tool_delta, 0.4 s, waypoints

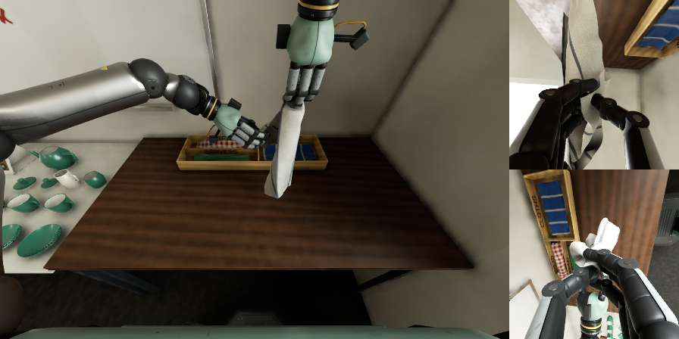R 95 165 391, 0 98 21, 0 21 -98, 0, tips 0 -5 144, 23 -5 143, 0 12 150, -23 -3 143. L 18 302 426, 82 57 0, 0 0 100, 0, tips 0 4 141, 23 -4 143, 0 -13 147, -23 -4 144. Base. Head 0 46. Camera 616, 0 72 69, 100 0 0

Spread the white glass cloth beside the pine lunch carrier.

R502512499492500500500t500515491i500498499m500482492r500499500 L508485469500520500500t500492496i500500500m500510497r500501500 B500500500
